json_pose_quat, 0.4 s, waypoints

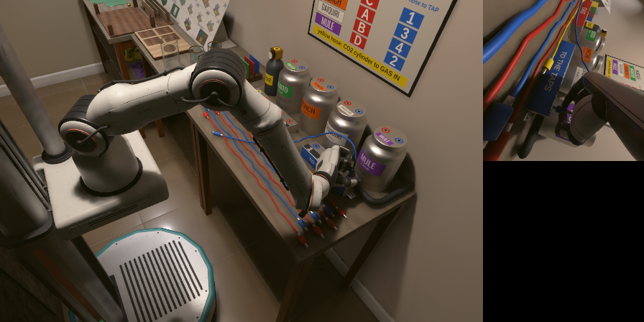R 774 -280 79, 90 -29 -34, 32 95 4, 2, tips 23 49 154, 26 81 158, 9 64 89, -15 61 79, -31 59 72. Base. Camera 69 -696 866, 36 59 -72, 87 -50 2
{"arm": {"position": [0.774, -0.280, 0.079], "rotation": [0.571, 0.146, 0.804, -0.077], "gripper": 0.002, "thumb": [0.023, 0.049, 0.154], "index": [0.026, 0.081, 0.158], "middle": [0.009, 0.064, 0.089], "ring": [-0.015, 0.061, 0.079], "little": [-0.031, 0.059, 0.072]}, "base": [0.000, 0.000, 0.000]}

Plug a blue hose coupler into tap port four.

{"arm": {"position": [0.772, -0.281, 0.070], "rotation": [0.571, 0.145, 0.804, -0.078], "gripper": 0.000, "thumb": [0.027, 0.064, 0.148], "index": [0.029, 0.066, 0.149], "little": [-0.030, 0.059, 0.072]}}
